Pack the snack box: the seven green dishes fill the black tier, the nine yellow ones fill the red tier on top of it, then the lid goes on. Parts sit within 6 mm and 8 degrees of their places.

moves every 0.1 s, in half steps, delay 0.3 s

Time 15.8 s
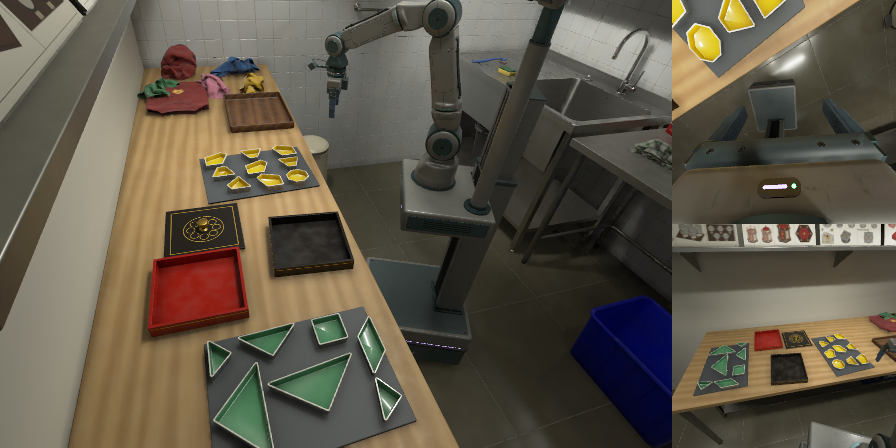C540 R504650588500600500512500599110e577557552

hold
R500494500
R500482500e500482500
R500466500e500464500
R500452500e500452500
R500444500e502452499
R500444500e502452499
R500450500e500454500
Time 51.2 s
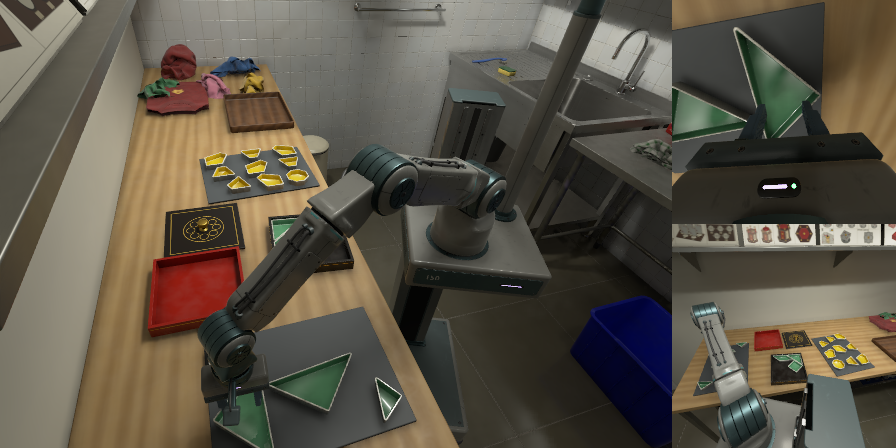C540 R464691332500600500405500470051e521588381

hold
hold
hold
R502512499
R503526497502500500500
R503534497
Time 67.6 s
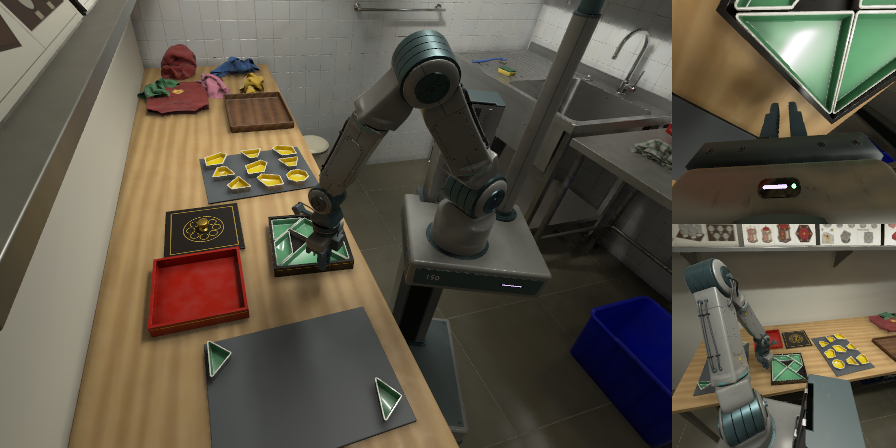C540 R502689419501600501535499594013e539551406

R533500374498412500500
R540500376498412500500
R546500377498412500500
R550500378500412500500
R555500382500412500500
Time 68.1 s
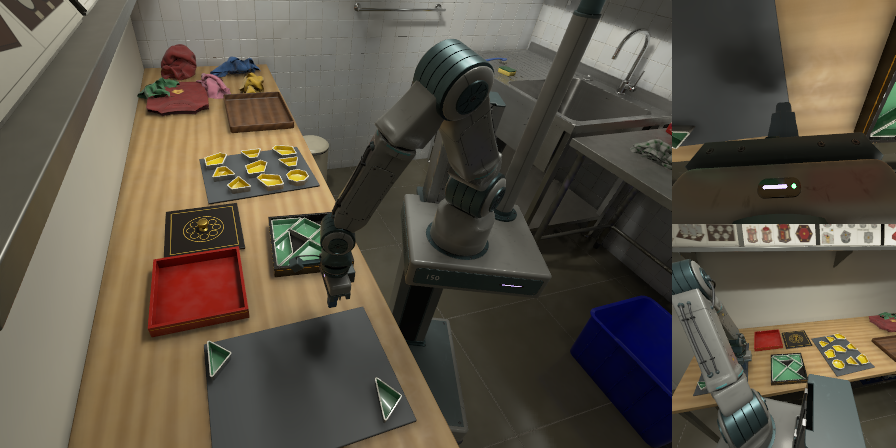C540 R509689387501600501459499591000e548551395

R563502384498412500500
R568506389498412500500
R569510393498414500500
R569512403498422500500
R561510418498432500500
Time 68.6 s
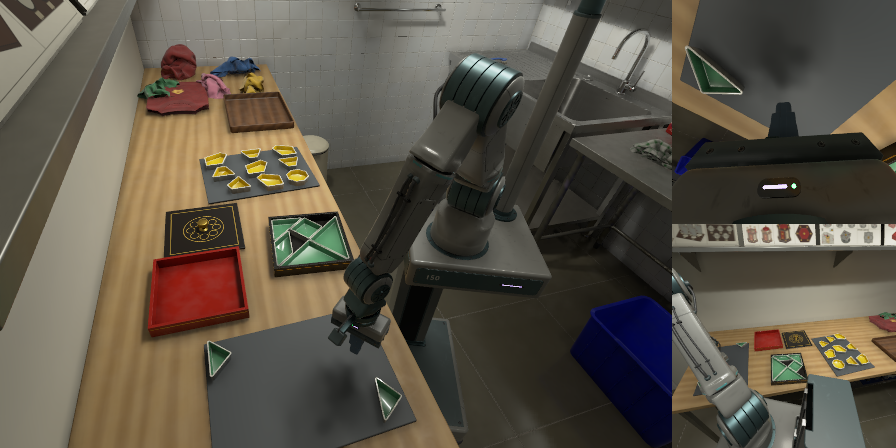C540 R524689358500600501407500537000e556553385

R542508446500454500500
R524504471500474500500
R509502490
R503500497498498500500
R500500500
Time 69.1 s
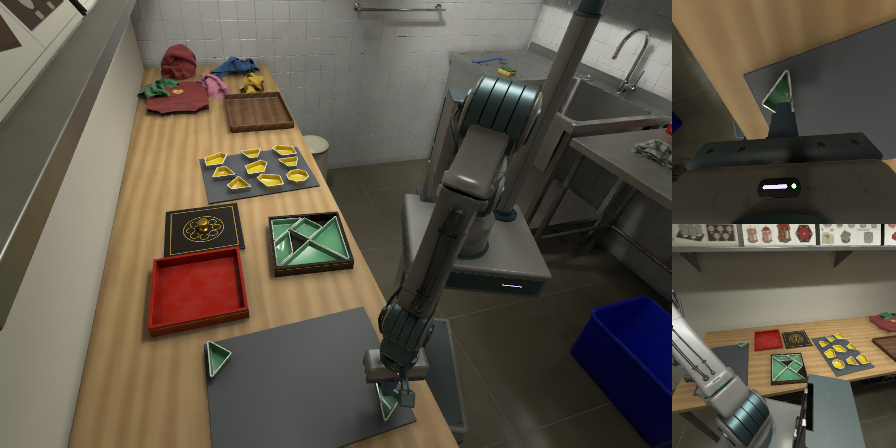C540 R537692341500600501401500488000e560557378

hold
hold
hold
R500512500
R502526500
R502534500
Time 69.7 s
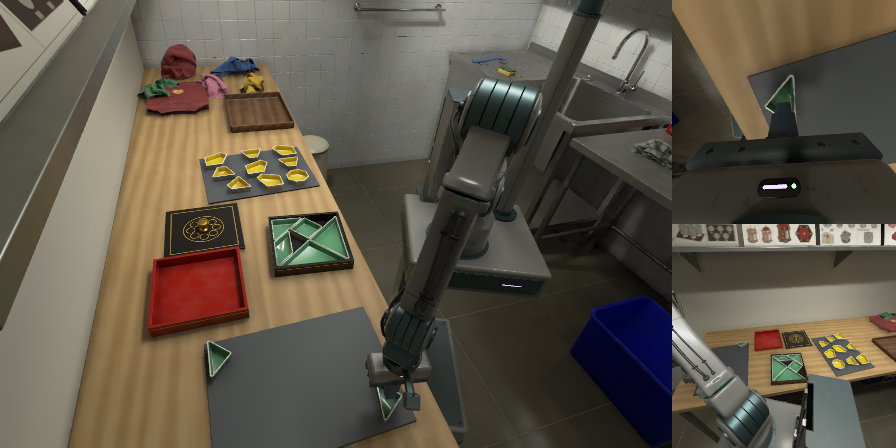C540 R537692340500600500401500487000e560557379

R500530500
R500520500500500502500
R500512500500500502515
hold
hold
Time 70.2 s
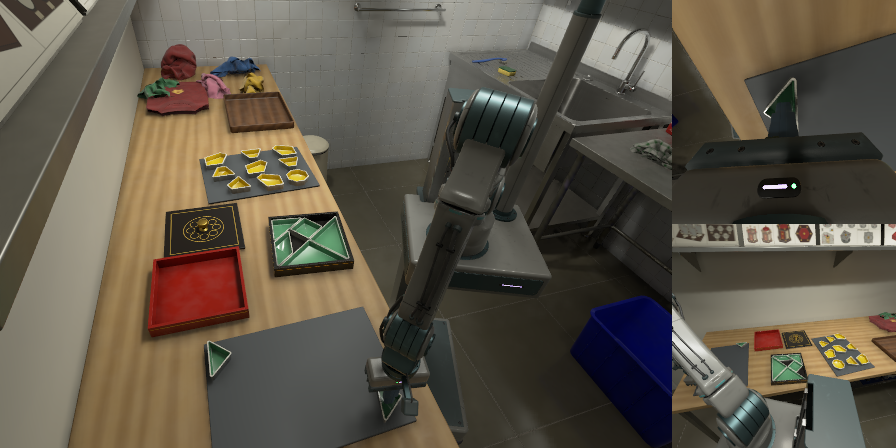C540 R537698340500600500401500487000e558561375

hold
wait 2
R500476500500500498506
R498452501
R489436510500502500500
R476444521500508500500
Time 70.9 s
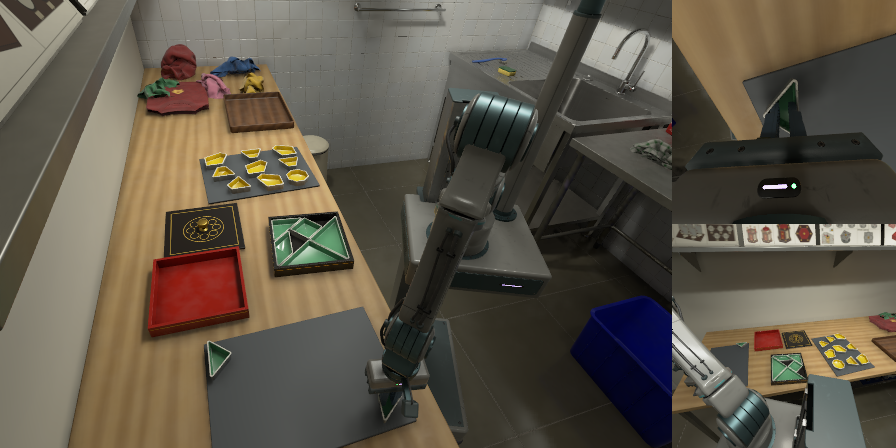C540 R537698340499600500401499487012e558560375

R448458545500518500500
R421472571500528500500
R403484594500536500500
R401494602500538500500
R406500609500540500500e457498543
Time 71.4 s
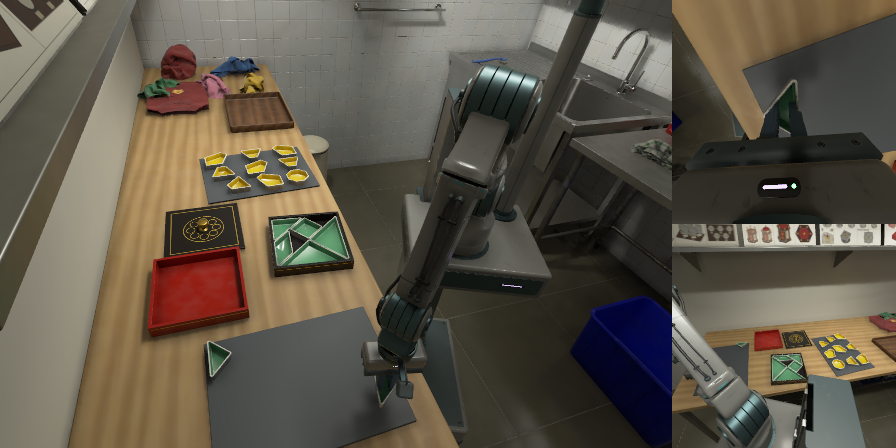C540 R530686346500600500400500495013e557552386

R411500614500540500500
R417498620500540500500
R425498624502538500500
R433500630502538500500
R441500632500538500500
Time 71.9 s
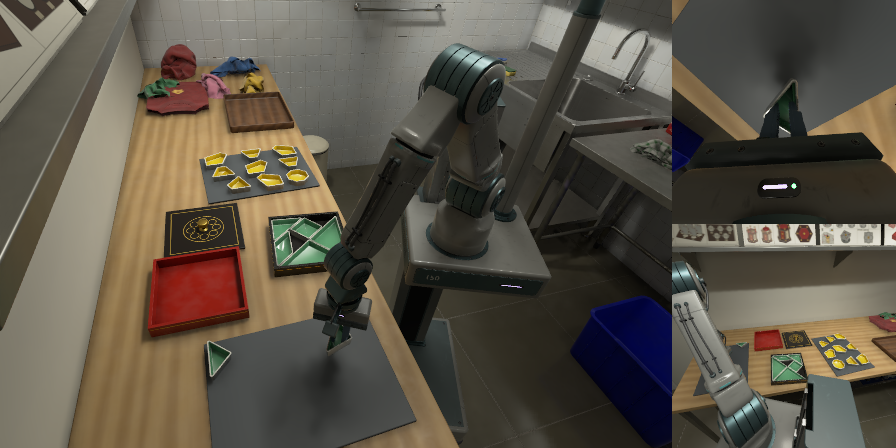C540 R507684373500600499404500528013e546551398

R450500636500540500500
R460500640500540500500
R474500642500538500500
R482500644502538500500
R491500646502540500500
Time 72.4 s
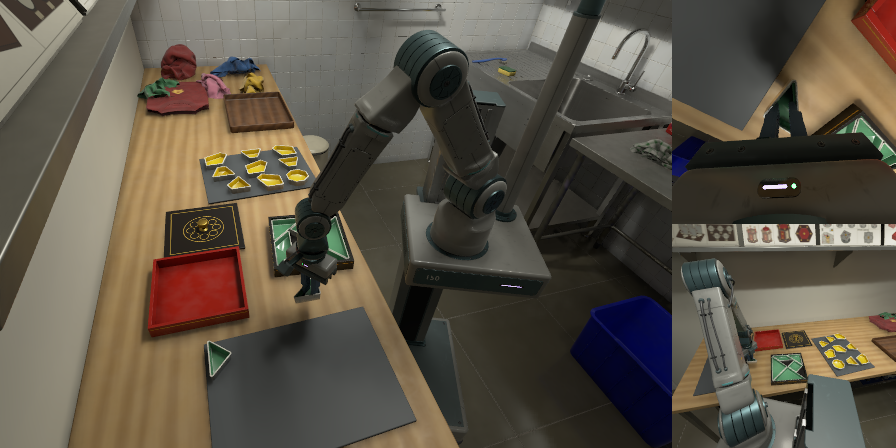C540 R491684405500600500419500559013e537551413

R500500644500540500500
R512500645500538500500
R518502644500538500500
R527506642502538500500
R532508639502538500500
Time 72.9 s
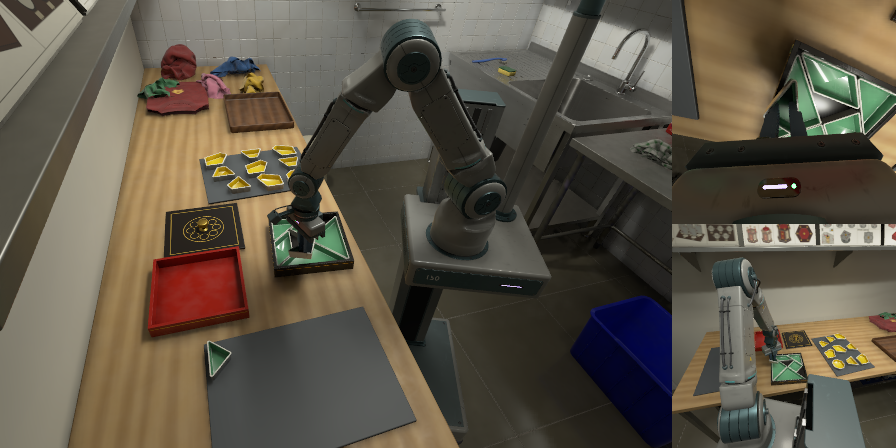C540 R488684441500600499443501582013e532551430

R538510624500536500500
R534510605500530500500
R526508572500520500500
R515504541502512500500
R507502514
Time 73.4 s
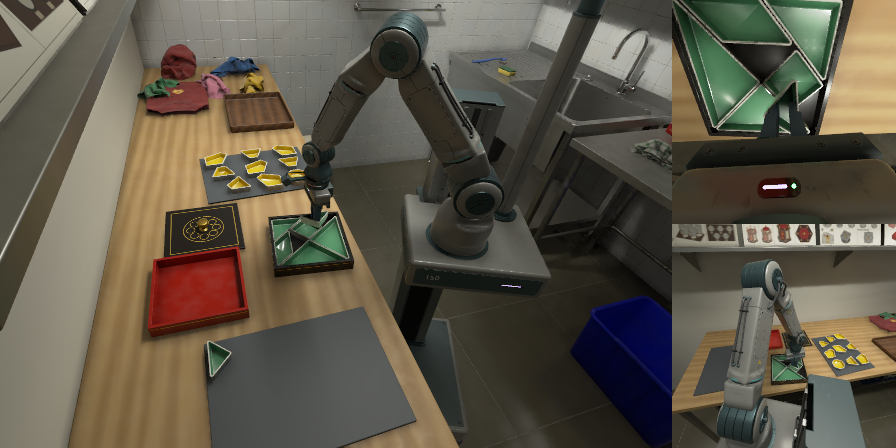C540 R495686475500600499472501596013e531552448

R501502502
hold
hold
hold
R499512498500502500500
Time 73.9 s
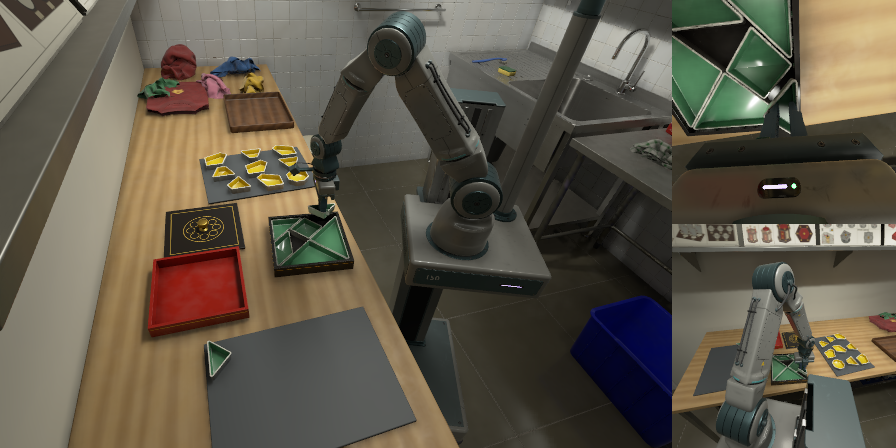C540 R498687482500600500480500598013e531553451

R497526497
R497538497
R498538500
R500536498
R500530500
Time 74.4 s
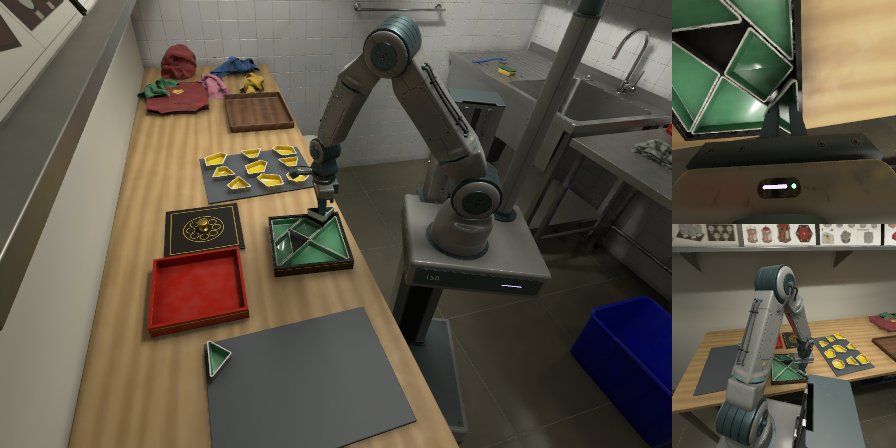C540 R497692482500600500481500598013e528556452

R498522500
R500514500
R500508500
R500504500
R500504500500500500493
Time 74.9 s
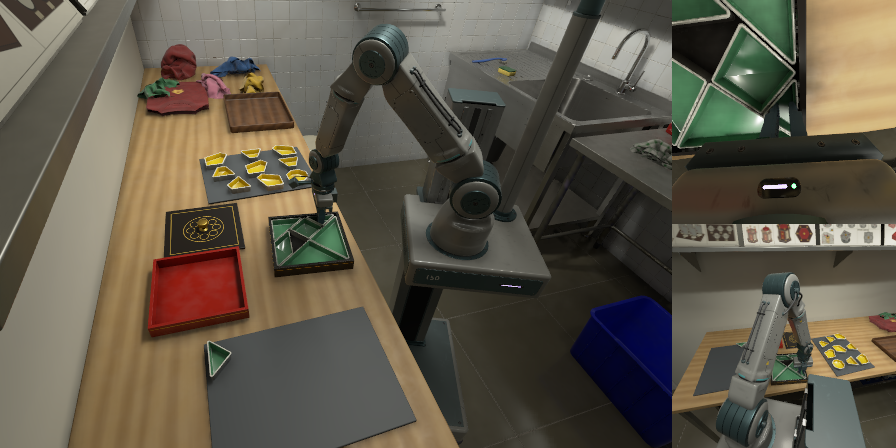C540 R497699482500600500481500598013e524560455

R500504500500500500493
hold
R500500500500500500495
hold
hold
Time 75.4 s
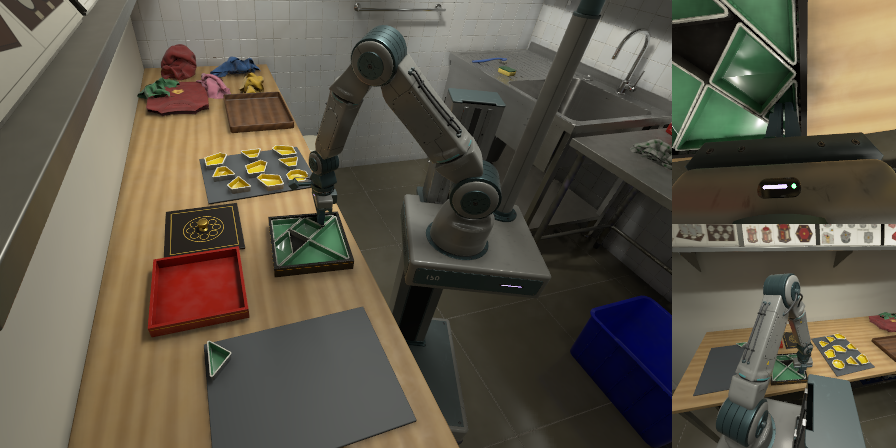C540 R497699482500600500481500598003e523561456

hold
hold
R500474500
R500452498
R497446489500496500500
R490462473500490500500
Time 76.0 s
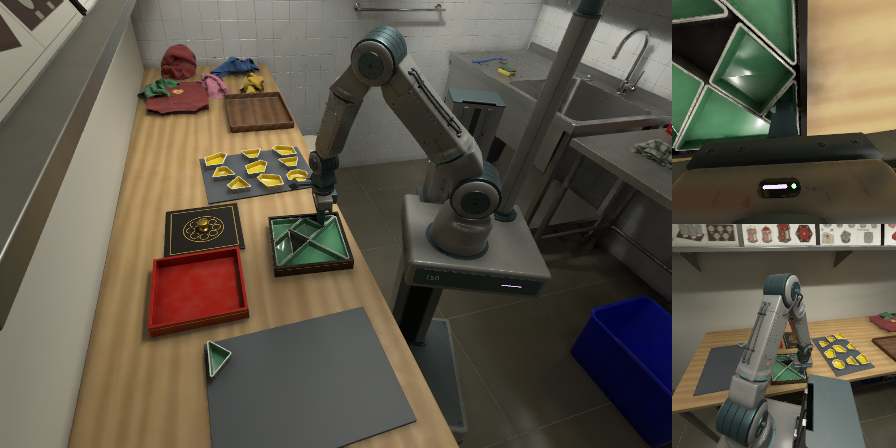C540 R497698482500600500481500598000e524560455

R475478442500478498500
R460486410500466498500e497492437
R451492387500456500500e492498430
R447496380500452500500
R447500380500452500500
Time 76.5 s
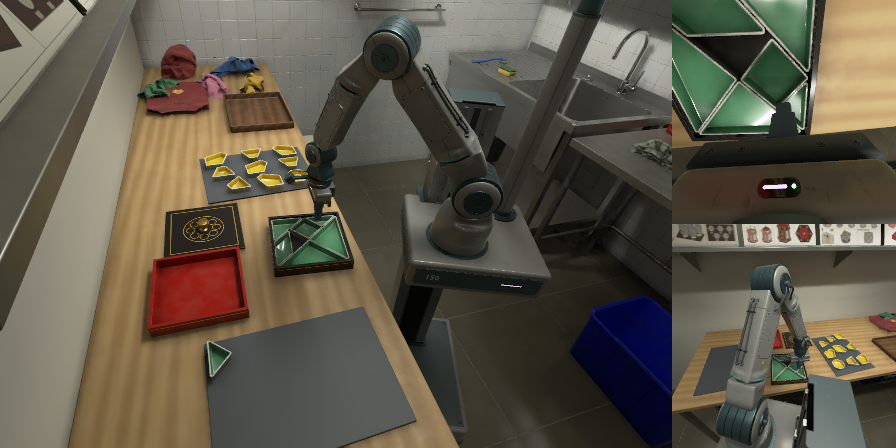C540 R493689471500600501467500594000e528554445

R447500378500452500500
R447500378500452500500
R446500376500450500500
R445500378500450500500
R447500378498452500500
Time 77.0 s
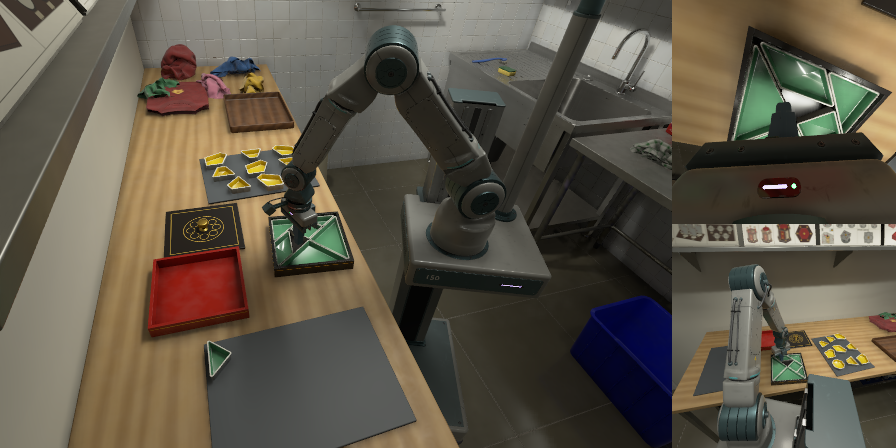C540 R480689441500600501432499573000e526556428

R447500378498452500500
R447500378500452500500
R447500378500452502500
R447500378500452502500
R447500378498452500500
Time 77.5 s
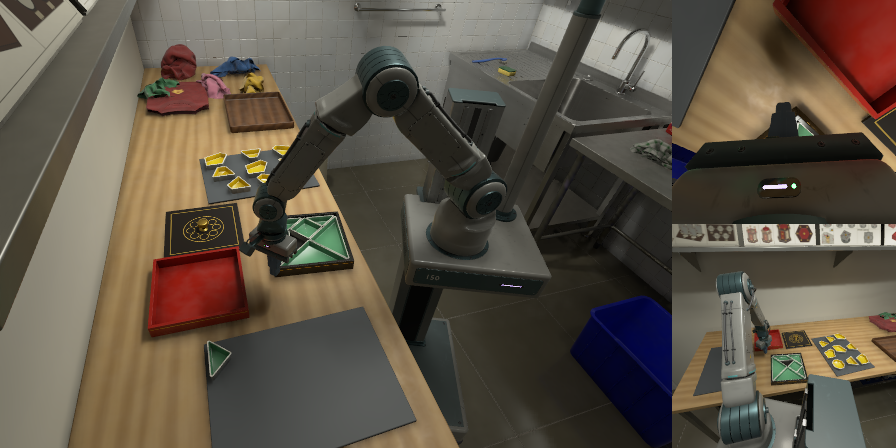C540 R467689411500600501408500538000e522562415

R447502378500452500500
R447506378500452500500
R449510381500452502500
R452512392498456501500
R459512406498462500500
